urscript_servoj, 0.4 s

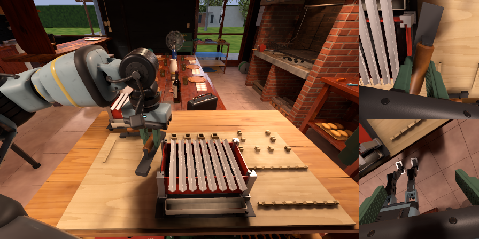R joints -12 137 42 113 -46 83 -133, 350 -253 334, 0 0 -100, 0 -100 0, 110. L joints 111 46 -83 116 -76 100 76, 382 192 230, 1 0 -100, -7 100 0, 21. Torso joints 511. Base. Head 17 34. Camera 106 26 524, 79 24 -57, 29 -96 0
servoj([-0.2030, 2.3981, 0.7417, 1.9737, -0.7944, 1.4513, -2.3263]) # right
rq_move(0) # right
servoj([1.9308, 0.7961, -1.4485, 2.0167, -1.3327, 1.7453, 1.3199]) # left
rq_move(206) # left
set_torso([0.511])
set_base([0.000, 0.000, 0.0000])
set_head([0.2944, 0.6005])

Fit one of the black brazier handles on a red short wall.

servoj([-0.2082, 2.3988, 0.7399, 1.9736, -0.7950, 1.4482, -2.3273]) # right
servoj([1.9071, 0.7356, -1.4856, 1.9463, -1.3753, 1.7051, 1.5376]) # left
rq_move(255) # left
set_torso([0.512])
